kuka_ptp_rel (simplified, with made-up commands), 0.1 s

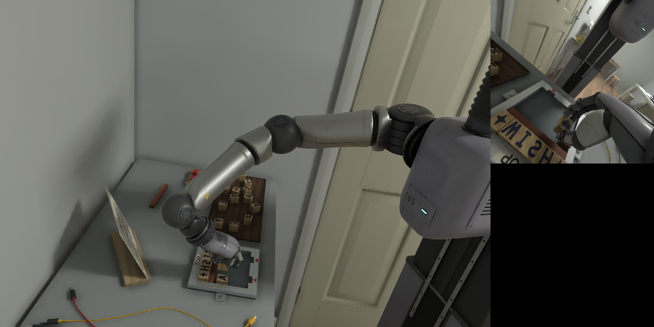R joints 80 24 71 55 119 101 53, 458 -146 856, -13 -20 -97, -93 35 5, 20, tips 12 21 104, 20 54 105, 5 54 106, -8 36 47. Torso joints 823. Base. Camera 681 500 1495, -30 -82 -48, -95 27 14

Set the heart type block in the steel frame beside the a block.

PTP_REL {A1 -0.37, A2 -0.39, A3 -0.28, A4 -0.36, A5 -0.42, A6 -0.25, A7 -0.41}
GRIP(5.8)
